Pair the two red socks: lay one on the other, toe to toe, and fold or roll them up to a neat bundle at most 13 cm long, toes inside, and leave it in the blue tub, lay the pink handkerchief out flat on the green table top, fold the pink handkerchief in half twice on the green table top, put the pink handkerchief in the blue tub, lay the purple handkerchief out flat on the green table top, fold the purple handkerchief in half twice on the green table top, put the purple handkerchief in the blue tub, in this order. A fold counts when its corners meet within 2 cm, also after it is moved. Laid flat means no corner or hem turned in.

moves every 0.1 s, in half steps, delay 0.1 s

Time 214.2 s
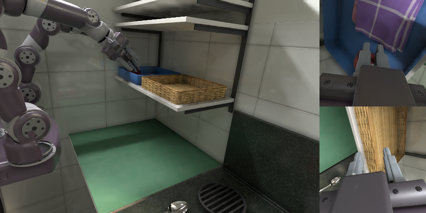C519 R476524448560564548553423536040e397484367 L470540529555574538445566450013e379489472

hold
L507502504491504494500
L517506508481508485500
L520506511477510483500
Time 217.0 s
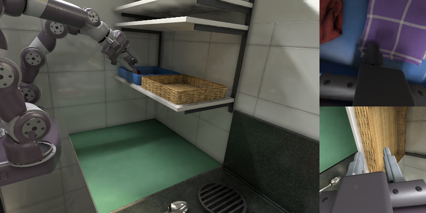C519 R476524448560564548553423536040e397484367 L470549521536589529562500422000e387492474

L496510499500500502500
L498506500500500502500
hold
hold
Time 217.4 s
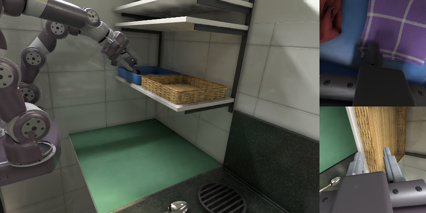C519 R475524448560564548553423536040e397484367 L469550521536589528562500421000e388492474

L502504500
L503504503
L505502503
L507502506
L509502506
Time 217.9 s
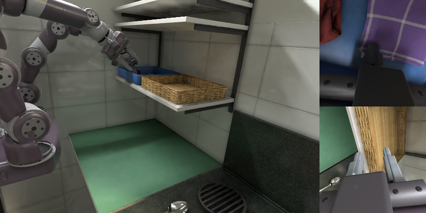C519 R475524448560564548553423536040e397484367 L470550521535589528562500421000e389493475

L507502506
L503494503503500497500
L502482502506500493500
L503460507512504482500
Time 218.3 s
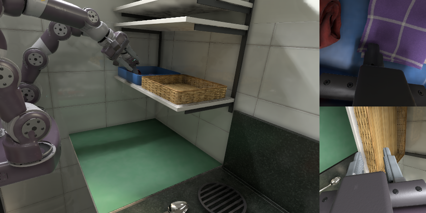C519 R476524448560564548553423536040e397484367 L472550523537588529562500421000e389493475

L504446511520514476500
L504454511528534486500
L506474510533554501500
L510486512537566510500
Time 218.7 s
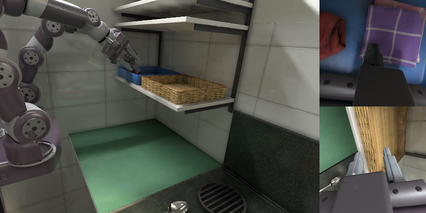C519 R475524448560564548553423536040e397484367 L473541525551579535548508412000e383490473

L509490514536568512500
L507494514536568512500
L508496512537568510510
L507500514538568506508
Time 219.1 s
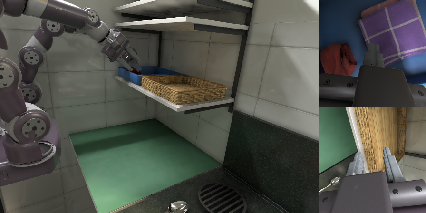C519 R476524448560564548553423536040e397484367 L475540528560575527500534406000e382491476

L507506516540568503513
L506512518539566498500
L504512517537562498500
L502508511525540497500
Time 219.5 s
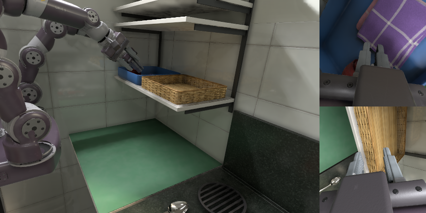C519 R476524448560564548553423536040e397484367 L477541531570570516458558430013e383493481

L500502502511516498500
hold
hold
hold
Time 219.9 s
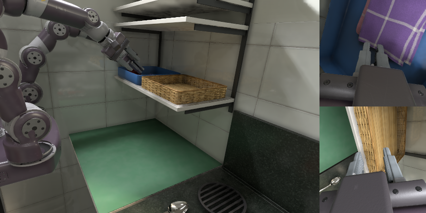C519 R476524448560564548553423536040e397484367 L477542532572568513451564441013e383494481

L498498498
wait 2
L498492491484472498506
L497486485468446497513
L496484483462434496500
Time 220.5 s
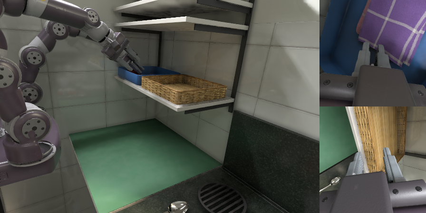C519 R476524449560564548553423536040e397484367 L477541532570569517460559430026e382492479

L496486481462432494510
L498490479463432492500
L498494479463432492515
L501498478466430488500
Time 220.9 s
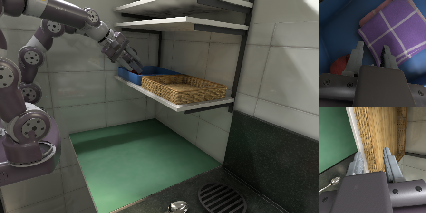C519 R476524448560564548553423536040e397484367 L477539527562572530503536407049e383490474

L502504474470430487516
L503508470471430485500
L502510472471430485511
L500514473472436490500
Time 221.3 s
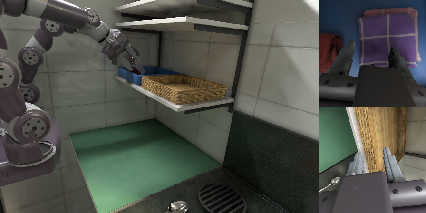C519 R476524448560564548553423536040e397484367 L478541522551575542552512415078e386491470

L495518476473448494500
L488526481474472505500
L483534484479492514500
L488528491485500513500
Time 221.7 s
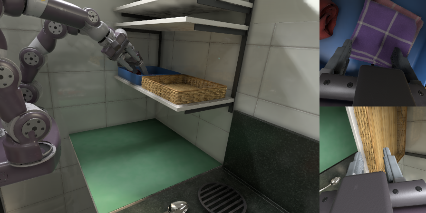C519 R476524448560564548553423536040e397484367 L476545517538583541575498434078e390493471

L493520496492500507500
L496512499495498503500
L498510498
L498508498498500502500
